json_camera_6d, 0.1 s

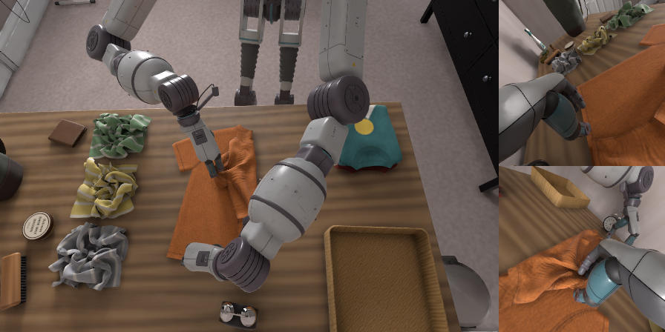R -115 -16 902, 6 41 91, 36 84 -40, 36, tips 21 30 153, 29 86 154, 6 86 154. L -110 263 780, 7 41 91, 99 6 -10, 37, tips 22 -29 153, 30 -86 154, 6 -87 154. Base. Camera 1641, -6 -41 -91
{"right": {"position": [-0.115, -0.016, 0.902], "rotation": [0.930, -0.355, 0.095, 0.362, 0.842, -0.400], "gripper": 0.036, "thumb": [0.021, 0.030, 0.153], "index": [0.029, 0.086, 0.154], "middle": [0.006, 0.086, 0.154]}, "left": {"position": [-0.110, 0.263, 0.780], "rotation": [0.091, -0.913, 0.399, 0.994, 0.056, -0.097], "gripper": 0.037, "thumb": [0.022, -0.029, 0.153], "index": [0.030, -0.086, 0.154], "middle": [0.006, -0.087, 0.154]}, "base": [0.000, 0.000, 0.000]}

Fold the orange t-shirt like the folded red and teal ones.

{"right": {"position": [-0.108, -0.020, 0.900], "rotation": [0.930, -0.354, 0.096, 0.363, 0.844, -0.396], "gripper": 0.036, "thumb": [0.021, 0.030, 0.153], "index": [0.029, 0.086, 0.154], "middle": [0.006, 0.086, 0.154]}, "left": {"position": [-0.110, 0.263, 0.780], "rotation": [0.091, -0.913, 0.399, 0.994, 0.057, -0.097], "gripper": 0.037, "thumb": [0.022, -0.029, 0.153], "index": [0.030, -0.087, 0.155], "middle": [0.005, -0.086, 0.155]}, "base": [0.000, 0.000, 0.000]}
